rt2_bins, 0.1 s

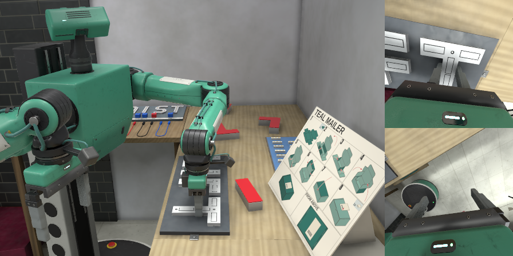R 405 -563 222, 0 0 -100, 0 -100 0, 110. L 529 -172 25, 0 0 -100, 29 -96 0, 35. Base. Camera 862 -1034 606, -35 87 -34, 93 35 -4

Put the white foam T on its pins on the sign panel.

0 128 128 128 128 128 128 0 128 128 129 128 129 128 146 128 128 128
